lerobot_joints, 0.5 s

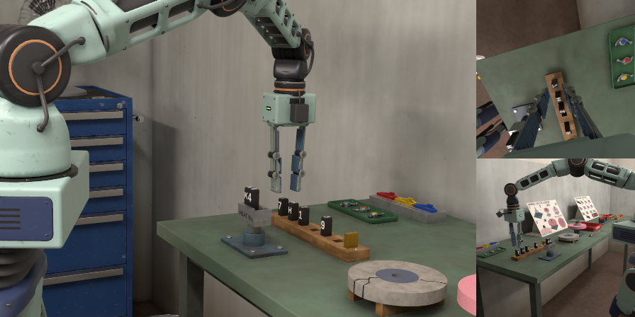R joints -34 65 34 56 -34 68 -50, 459 494 943, 0 -2 -100, 91 41 -1, 34. Torso joints 433. Base. Camera 257 -1061 1287, 6 98 -19, 100 -6 3
{"j1.pos": -34.0, "j2.pos": 65.0, "j3.pos": 34.2, "j4.pos": 56.3, "j5.pos": -33.9, "j6.pos": 68.0, "j7.pos": -49.8, "grip.pos": 25, "t1.pos": 432.8, "forward.pos": 0.0, "left.pos": 0.0, "turn_left.pos": 0.0}

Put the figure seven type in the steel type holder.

{"j1.pos": -34.0, "j2.pos": 65.4, "j3.pos": 34.0, "j4.pos": 56.7, "j5.pos": -34.1, "j6.pos": 66.8, "j7.pos": -49.6, "grip.pos": 25, "t1.pos": 432.9, "forward.pos": 0.0, "left.pos": 0.0, "turn_left.pos": 0.0}
